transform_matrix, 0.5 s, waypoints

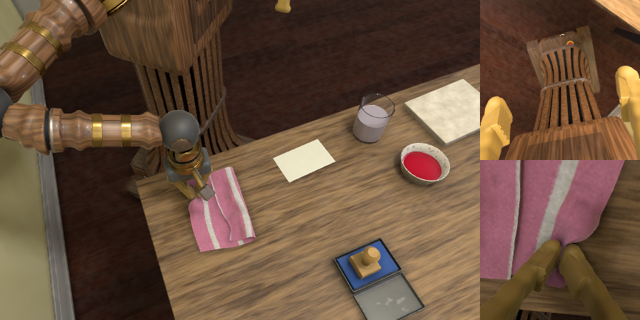R 281 -420 14, 0 0 -100, -78 -63 0, 2. L 361 -50 294, 0 0 -100, 0 -100 0, 100. Camera 546 -746 709, -24 52 -82, 92 38 -3
right matrix: 0.626 -0.780 -0.002 0.281 -0.780 -0.626 0.001 -0.420 -0.002 0.001 -1.000 0.014; gripper: 0.002
left matrix: 1.000 0.000 -0.001 0.361 0.000 -1.000 0.003 -0.050 -0.001 -0.003 -1.000 0.294; gripper: 0.100

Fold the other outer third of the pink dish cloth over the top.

right matrix: 0.627 -0.766 -0.140 0.298 -0.779 -0.619 -0.103 -0.413 -0.008 0.174 -0.985 0.034; gripper: 0.003
left matrix: 1.000 0.001 0.000 0.361 0.001 -1.000 0.003 -0.050 0.000 -0.003 -1.000 0.294
